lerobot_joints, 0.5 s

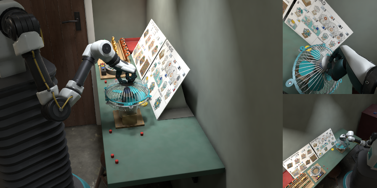R joints -3 25 135 6 -96 33, 390 -330 200, 2 -2 -100, 93 -37 3, 0, tips 18 37 106, 19 54 108, 6 45 62, -10 43 56, -22 42 51. Torso joints 439. Base. Camera -350 -1303 848, 56 66 -50, 76 -65 -1
{"j1.pos": -2.7, "j2.pos": 25.0, "j3.pos": 134.6, "j4.pos": 5.6, "j5.pos": -96.1, "j6.pos": 33.5, "grip.pos": 0, "thumb_x.pos": 17.8, "thumb_y.pos": 36.7, "thumb_z.pos": 106.3, "index_x.pos": 18.7, "index_y.pos": 54.1, "index_z.pos": 108.3, "middle_x.pos": 6.5, "middle_y.pos": 45.3, "middle_z.pos": 62.2, "ring_x.pos": -10.0, "ring_y.pos": 42.9, "ring_z.pos": 55.8, "little_x.pos": -22.0, "little_y.pos": 41.8, "little_z.pos": 50.9, "t1.pos": 438.7, "forward.pos": 0.0, "left.pos": 0.0, "turn_left.pos": 0.0}

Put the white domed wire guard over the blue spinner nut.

{"j1.pos": -2.9, "j2.pos": 24.8, "j3.pos": 134.4, "j4.pos": 5.4, "j5.pos": -95.6, "j6.pos": 33.4, "grip.pos": 0, "thumb_x.pos": 20.6, "thumb_y.pos": 55.8, "thumb_z.pos": 93.4, "index_x.pos": 23.6, "index_y.pos": 34.3, "index_z.pos": 92.0, "middle_x.pos": 6.5, "middle_y.pos": 44.9, "middle_z.pos": 62.5, "ring_x.pos": -10.2, "ring_y.pos": 43.2, "ring_z.pos": 55.7, "little_x.pos": -21.6, "little_y.pos": 41.8, "little_z.pos": 50.9, "t1.pos": 438.7, "forward.pos": 0.1, "left.pos": -0.2, "turn_left.pos": 0.0}
